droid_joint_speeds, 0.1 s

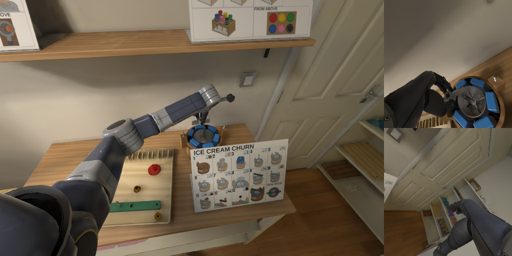R joints 105 84 -58 139 58 -85 42, 357 -402 1279, 26 -33 -91, 89 -29 36, 96, tips 15 -12 123, 21 106 124, 4 106 125, -13 107 122, -28 104 102. L joints 15 74 -71 62 32 -86 71, 666 134 1105, -1 0 -100, -86 -51 1, 16, tips 15 -32 124, 24 -63 125, 6 -64 125, -11 -43 56, -22 -42 51. Torso joints 732. Base. Camera 113 21 1598, 69 20 -69, 28 -96 0

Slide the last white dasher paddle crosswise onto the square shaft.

[0.00, 0.00, 0.00, 0.00, 0.00, 0.00, 0.00, 0.00, 0.000, 0.000, 0.000, 0.000, 0.000, 0.000, 0.000, 0.000, 0.000, 0.000, 0.000, 0.000, 0.000, 0.000, 0.000, -0.14, 0.02, 0.02, -0.23, -0.01, 0.10, -0.03, 0.99, 0.000, 0.000, 0.000, 0.000, 0.000, 0.000, 0.000, 0.000, 0.000, 0.000, 0.000, 0.000, 0.000, 0.000, 0.000, 0.000, 0.000, 0.000, 0.00]
